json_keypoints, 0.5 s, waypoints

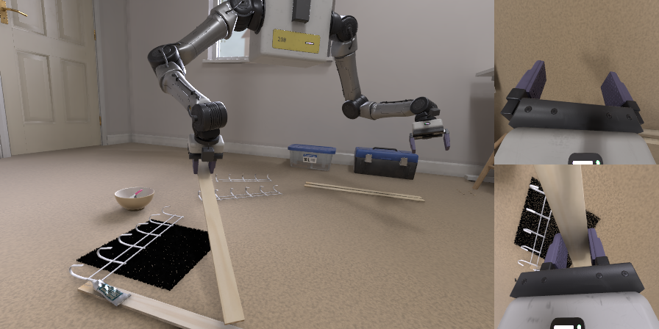R 348 -399 241, -46 -3 -89, -4 100 -1, 36. L 377 447 312, 49 -20 -85, -67 -70 -22, 94. Base. Camera 1124 -494 412, -94 28 -20, 28 96 5
{"right": {"points": [402.9, -396.3, 347.6, 349.2, -427.5, 241.2, 346.9, -371.2, 240.8]}, "left": {"points": [318.5, 470.9, 414.3, 338.7, 407.2, 299.5, 415.5, 487.5, 325.1]}, "base": [0.0, 0.0, 0.000]}

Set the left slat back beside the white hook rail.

{"right": {"points": [312.4, -370.6, 251.2, 284.6, -382.9, 134.7, 283.8, -362.2, 134.5]}, "left": {"points": [318.5, 470.5, 414.2, 338.8, 406.9, 299.4, 415.5, 487.1, 325.0]}, "base": [0.1, 0.1, 0.000]}
